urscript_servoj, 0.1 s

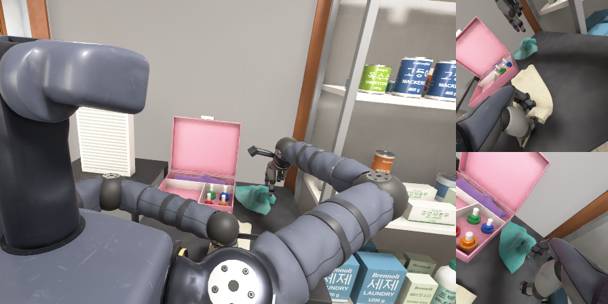R joints 117 55 -117 86 83 -52 35, 656 -346 133, 5 0 -100, 100 0 5, 52, tips 15 13 124, 24 80 125, 7 81 125, -10 40 66, -21 39 60. L joints 82 -19 -93 91 43 -101 104, 398 -221 17, 6 -1 -100, -100 5 -6, 4, tips 16 -38 123, 24 -58 124, 7 -56 124, -10 -42 58, -22 -42 52. Torso joints 552. Base. Camera -184 -211 545, 94 3 -33, 7 -99 9
servoj([2.0351, 0.9584, -2.0432, 1.5007, 1.4564, -0.9038, 0.6164]) # right
rq_move(117) # right
set_thumb([0.015, 0.013, 0.124]) # right
set_index([0.024, 0.080, 0.125]) # right
set_middle([0.007, 0.081, 0.125]) # right
set_ring([-0.010, 0.040, 0.066]) # right
set_little([-0.021, 0.039, 0.060]) # right
servoj([1.4331, -0.3336, -1.6239, 1.5886, 0.7570, -1.7576, 1.8104]) # left
rq_move(244) # left
set_thumb([0.016, -0.038, 0.123]) # left
set_index([0.024, -0.058, 0.124]) # left
set_middle([0.007, -0.056, 0.124]) # left
set_ring([-0.010, -0.042, 0.058]) # left
set_little([-0.022, -0.042, 0.052]) # left
set_torso([0.552])
set_base([0.000, 0.000, 0.0000])

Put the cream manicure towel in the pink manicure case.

servoj([2.0345, 0.9580, -2.0430, 1.4992, 1.4575, -0.9036, 0.6150]) # right
set_thumb([0.015, 0.014, 0.124]) # right
set_middle([0.006, 0.080, 0.125]) # right
set_little([-0.021, 0.039, 0.059]) # right
servoj([1.4382, -0.3336, -1.6130, 1.5848, 0.7678, -1.7597, 1.7995]) # left
rq_move(255) # left
set_thumb([0.018, -0.057, 0.115]) # left
set_index([0.022, -0.047, 0.121]) # left
set_middle([0.006, -0.048, 0.120]) # left
set_ring([-0.010, -0.043, 0.056]) # left
set_little([-0.022, -0.042, 0.051]) # left
set_base([0.000, 0.000, -0.0001])
